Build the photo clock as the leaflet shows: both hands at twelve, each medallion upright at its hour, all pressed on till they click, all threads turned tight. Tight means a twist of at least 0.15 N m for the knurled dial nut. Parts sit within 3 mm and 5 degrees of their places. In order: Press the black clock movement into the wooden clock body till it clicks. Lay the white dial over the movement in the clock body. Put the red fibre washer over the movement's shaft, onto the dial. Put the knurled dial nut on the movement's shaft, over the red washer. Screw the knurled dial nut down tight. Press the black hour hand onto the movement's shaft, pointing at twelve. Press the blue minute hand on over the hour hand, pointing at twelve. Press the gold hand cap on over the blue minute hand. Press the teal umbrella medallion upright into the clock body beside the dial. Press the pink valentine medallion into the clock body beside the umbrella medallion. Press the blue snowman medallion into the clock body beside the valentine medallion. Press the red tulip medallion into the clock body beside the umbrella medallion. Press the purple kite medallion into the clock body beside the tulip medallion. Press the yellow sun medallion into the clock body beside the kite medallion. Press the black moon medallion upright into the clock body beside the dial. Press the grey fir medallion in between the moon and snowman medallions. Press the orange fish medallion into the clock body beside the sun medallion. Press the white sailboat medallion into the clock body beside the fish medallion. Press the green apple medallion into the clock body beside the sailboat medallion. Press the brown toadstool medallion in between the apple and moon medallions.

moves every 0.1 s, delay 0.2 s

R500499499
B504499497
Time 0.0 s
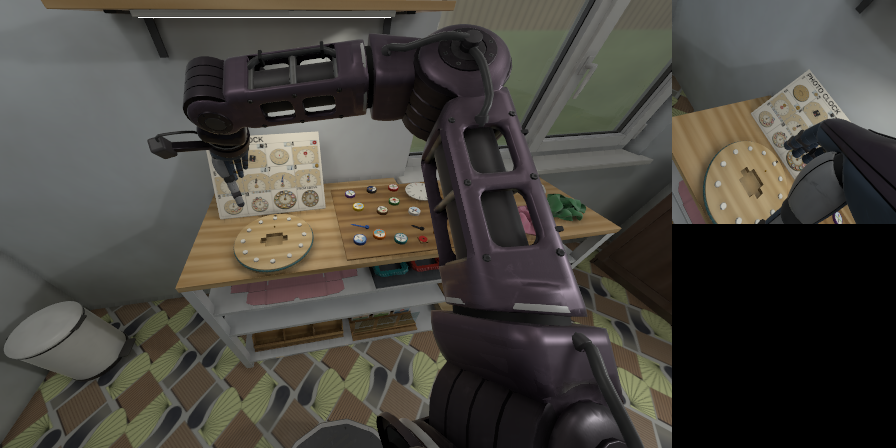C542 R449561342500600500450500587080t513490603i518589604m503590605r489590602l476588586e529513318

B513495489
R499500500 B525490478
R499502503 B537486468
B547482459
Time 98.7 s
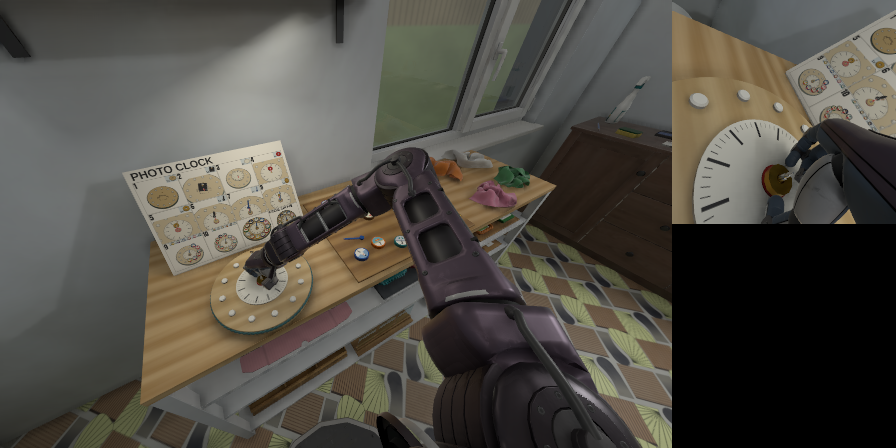C542 R449629336497600502408497540018t513518591i514560592m506536563r492534555l482533550e528550330

R500500499500529500500t500496500i500499500
R499500498500536500500t500500498i500495498m500500499r500500499e485514499
R500500498501540500500m500500498r500500498l500500499
R500500498501541500500t501504498i501495498l500500498
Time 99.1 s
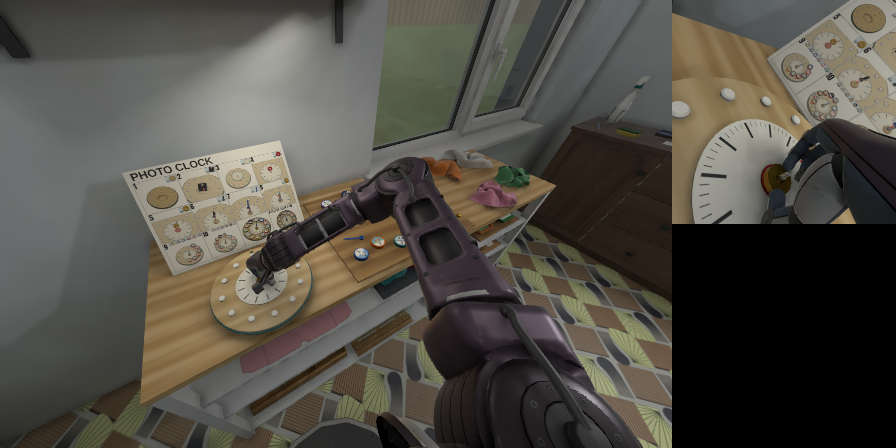C542 R449629336498600502424497565013t514521591i514556592m506536563r492534555l482533550e527556330

R501500498501541500500m500500498e467506495
R500500498500538500500t501504499i501494498m500500498r500501499e463492494
R500500498500525499500t500504499r500501499l500500499
R500500499500512499500r500501498
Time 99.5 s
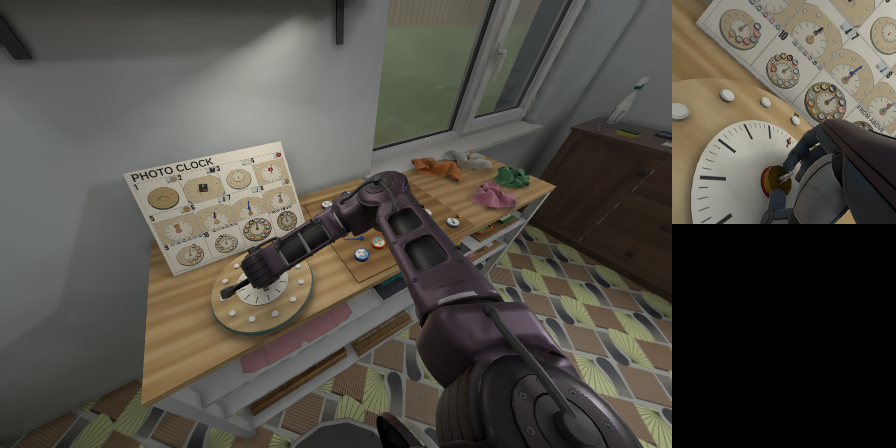C542 R450630335498600503469497595011t515522590i515555591m506537560r492534554l482533548e515558328

hold
R500501499501500500500
hold
hold
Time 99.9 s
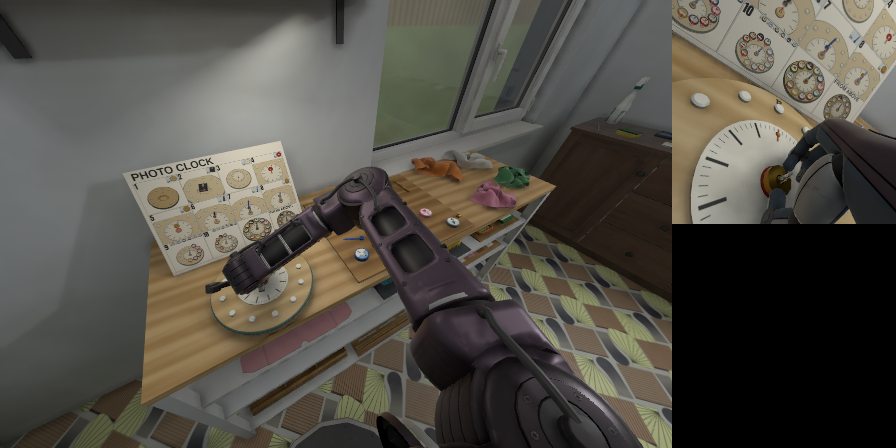C542 R450630335500600503485497599011t514522590i514556592m506536559r492535552l482533547e512557328

hold
R500501499499519500500e477488494
R500501499499535500500
R499500499501531499500t499503499m500500499e462478486
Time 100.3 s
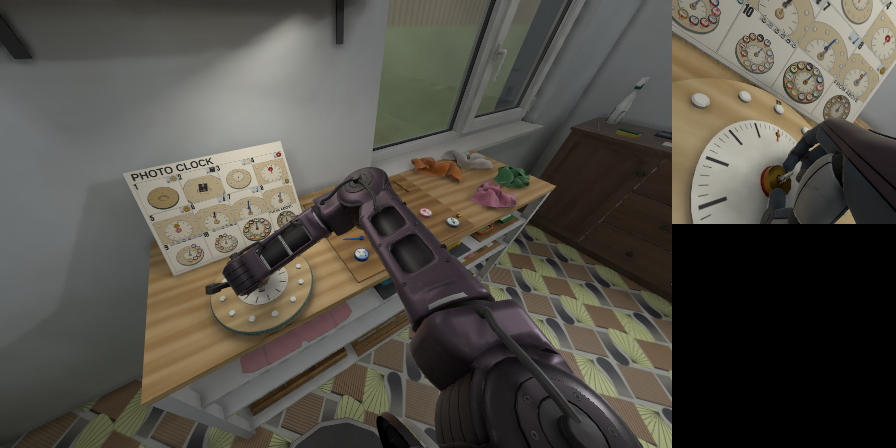C542 R450630335499600504486496599011t514522590i514556592m506536559r492535552l482533547e510555327

R499500500501515499500
R500500500
hold
hold
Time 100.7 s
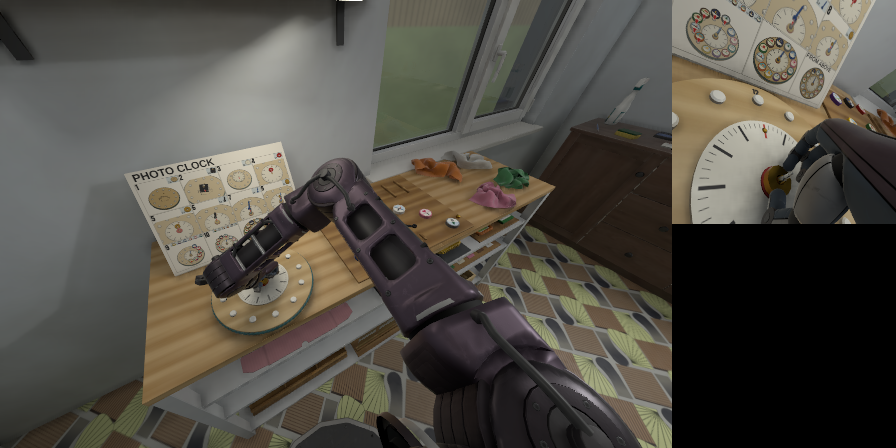C542 R450630336501600504519496598011t514522590i514555592m506537558r492535552l482533547e501551324

R500501499500519500500e479490489
R500501499500535500500e465484480
R499500499500531500500
hold
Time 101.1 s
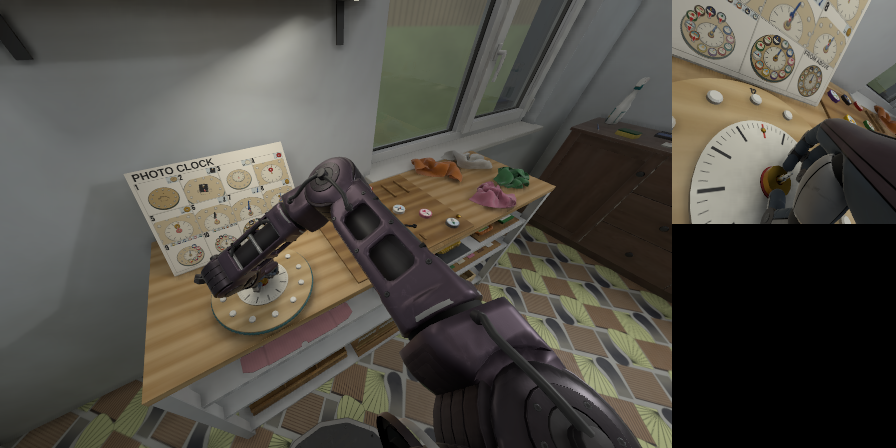C542 R450630335501600503534497594011t514522590i515555592m506536558r492535552l482533547e493547320

R500500500500503500500
hold
hold
R501501500500519500500e482496488
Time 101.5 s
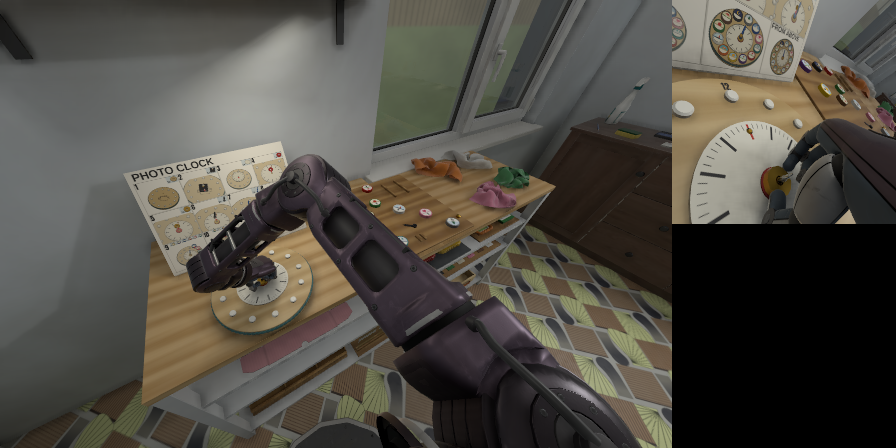C542 R450630335502600503552497586011t513522591i514555592m506536558r492535552l482533547e491547318

R501501499500535500500e471495479
R499501499500531500500e474498481
R499501500500514500500
hold
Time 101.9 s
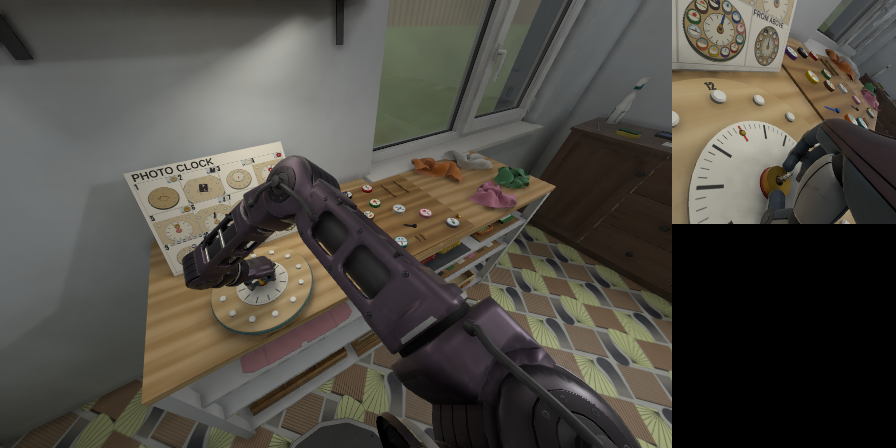C542 R450630335503600502573496568011t514522591i515555592m506536558r492535552l482533547e484545313

hold
R501501500500512500500e491501493
R501501499500521500500t501505498i501493497e484502487
R500501500500519500500
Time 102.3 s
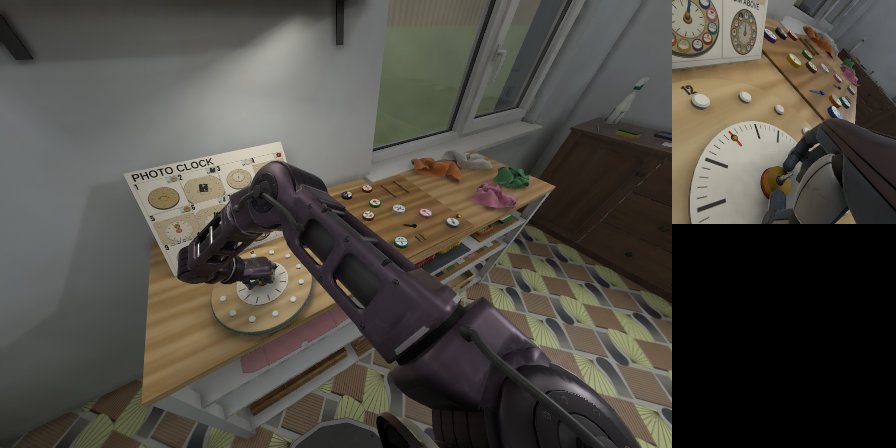C542 R450630335503600502578497562011t513522591i514555592m506536558r492535552l482533547e482545311

hold
hold
hold
R501501500500497500500t501503499i501496499
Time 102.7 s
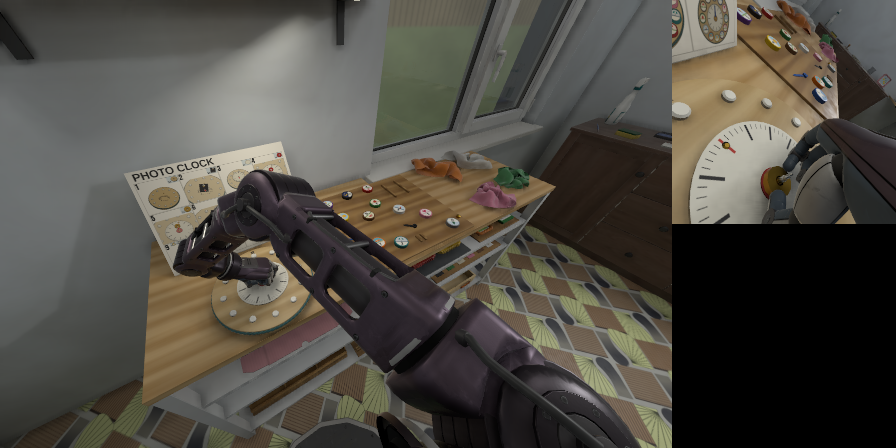C542 R450630335503600501589497545011t513522591i514555592m506536558r492535552l482533547e479546309

R501501500500491500500t500499500i500499500
R501501501500476499500t500498500i500502500e510493508
R501501501500460499500t499495500i500505500e523493518
R501501500500450500500i499506500e531492523
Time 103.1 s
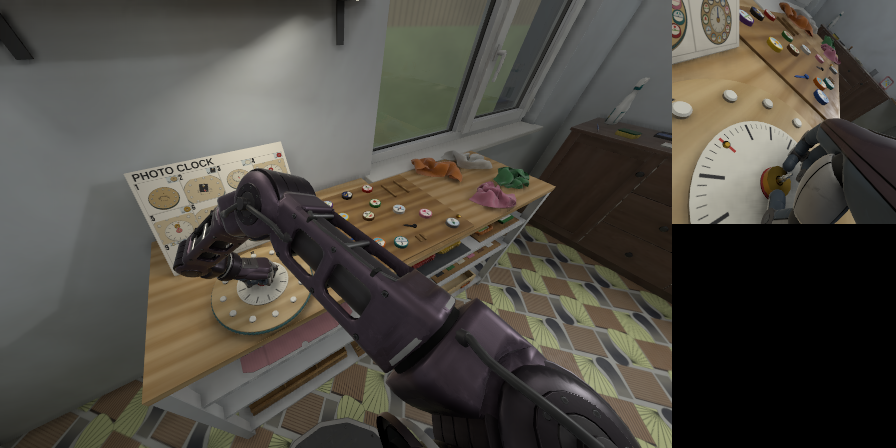C542 R450630335503600502585497552012t514521591i514555592m506536558r492535552l482533547e480545310

R500499500500448501500t499497500
R499499499500447501500t499498500e535492521
R499499499500447500500t500501500i500501500m500500501r500500501l500500501e545504526
R499500499500448500500m500500503r500500502e557516530
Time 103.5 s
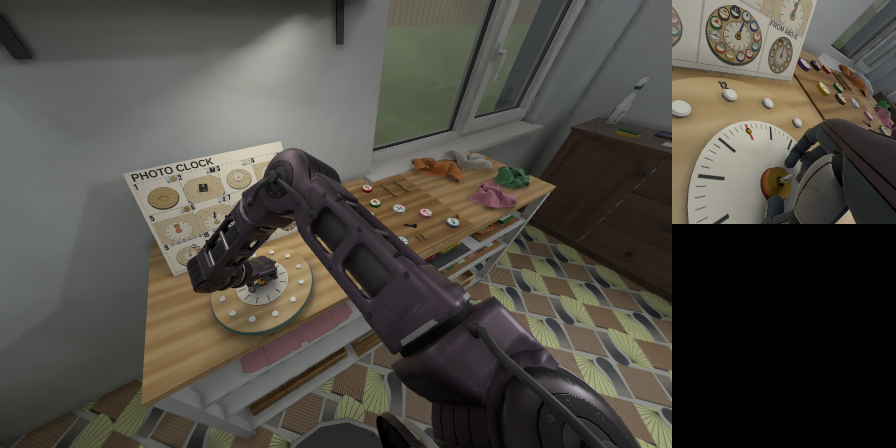C542 R450630336502600503537496593019t513516591i514561592m506536558r492535552l482533547e491541317

R500500500500452501500t501501500e556520525
R500499500500468501500m500500503r500500502l500500501
R500499499500485500500l500500501
hold
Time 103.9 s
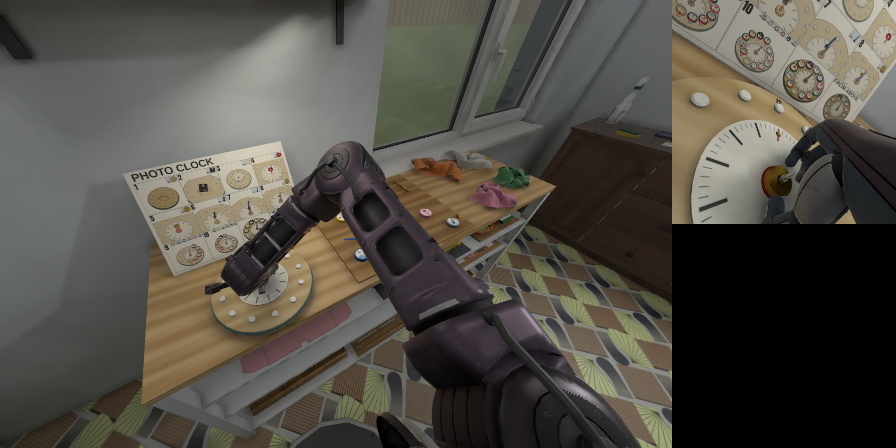C542 R450630335499600503472497596019t513517591i514561592m506536561r492535553l482533548e510546326

Rr500499501l501500501
hold
hold
R500500499500502501500t501505500i501495500
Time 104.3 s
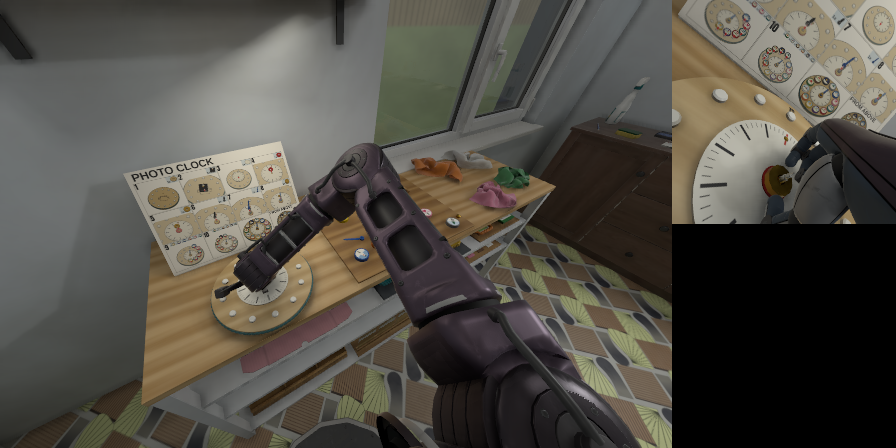C542 R450630336500600503465497594019t514517591i514561592m506536562r492534555l482533549e511546327

R499500499500505501500
R499499499500512500500i501495500
R500499499500519499500t500501500i500495500
R500499498501526499500t500501499i500497499e481502494
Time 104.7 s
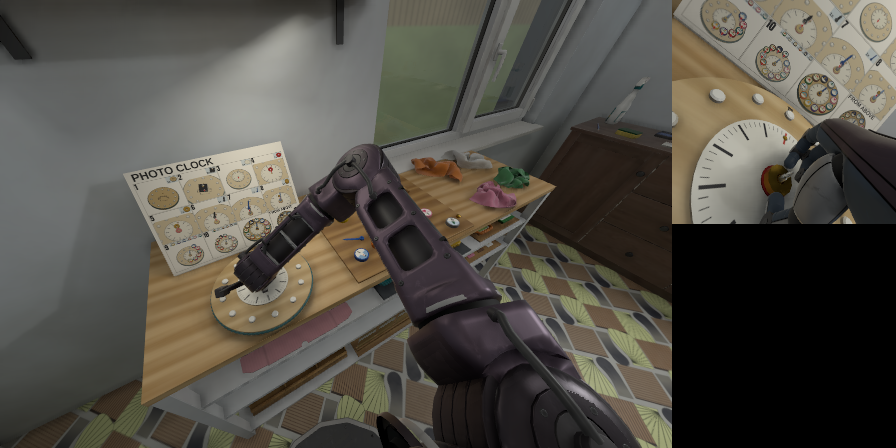C542 R450630336499600503472497596013t514521591i515557592m506536562r492534555l482533550e510547326

R499500498501530500500t500502498i500497498m500500499r500500499l500500499e475500491
R499500498501532500500t501505498i501496498m500500498r500500498e472500489
R499500498500530500500e473497488
R500500499500521500500i501495499m500500498l500500499
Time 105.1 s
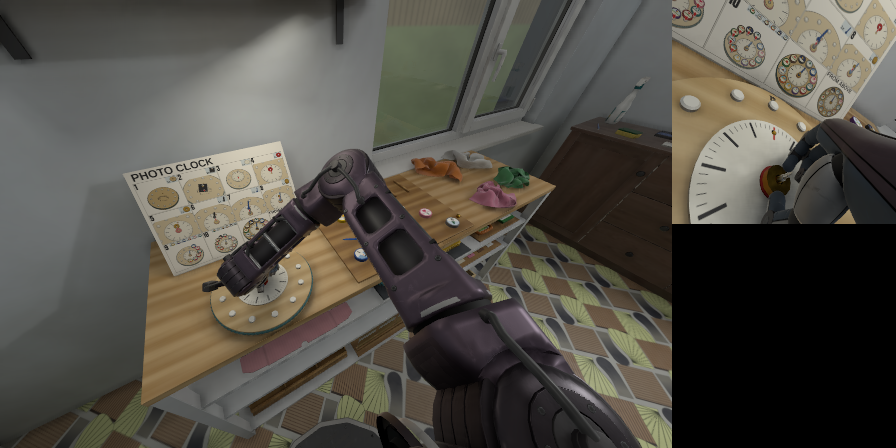C542 R450630335500600503509496600012t513521590i515555591m506536561r492534554l482533549e501548324

Rr500501499
Rr500501499l500500499
hold
hold
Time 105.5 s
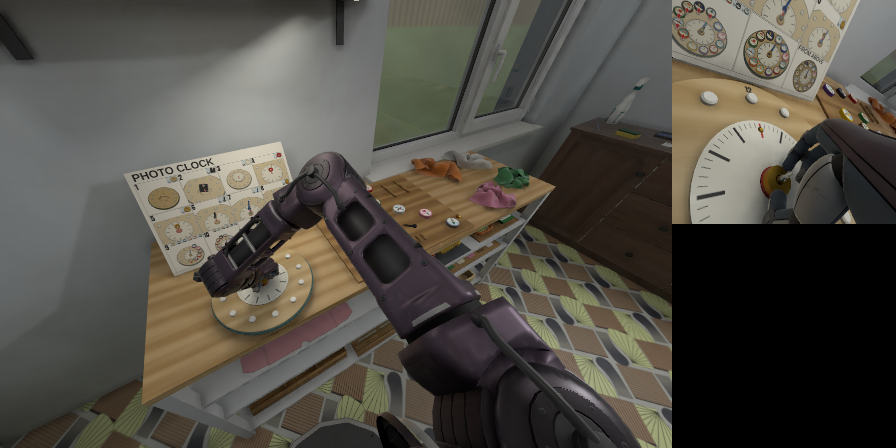C542 R450630335501600503527497596011t513522591i515555592m506536559r492534553l482533548e497547322

R500501499500519499500e483496490
R499500499500536500500e469496482
R499500499500532500500e474496484
hold
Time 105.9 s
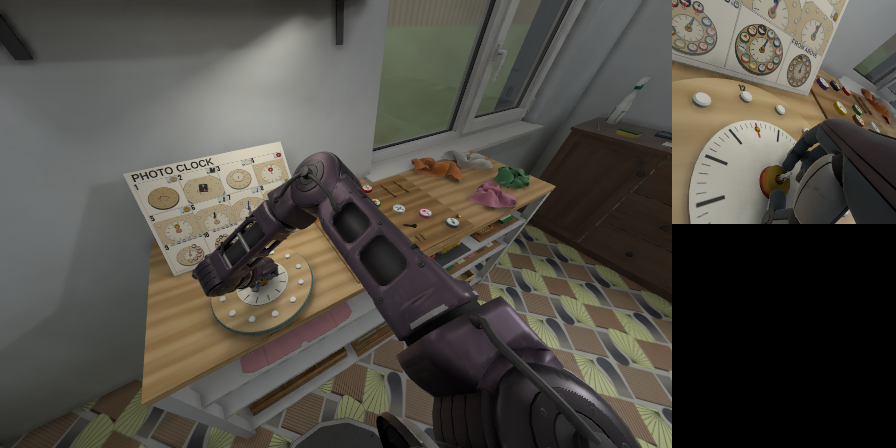C542 R450630335502600503548497588011t513522591i515555592m506536559r492534553l482533548e491546318

R500500500500503500500t502504498i500493497m500500499r500500499l500500499
hold
Rt503506498i501492497
R501501500500510500500e491499494
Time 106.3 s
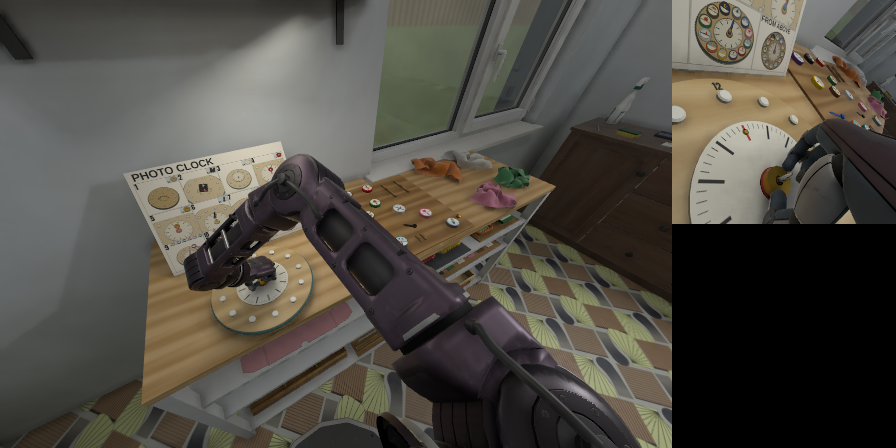C542 R450630335502600503559497581011t513522591i514555592m506536559r492534552l482533547e488546316

R501501500500529499500t503507497i502491496m500500499r500500499l500501499e477500483
R500501499500534499500t503508497e473500479
R499501499500522500500t502509496i501490495m500500498
Rt503510496r500501499
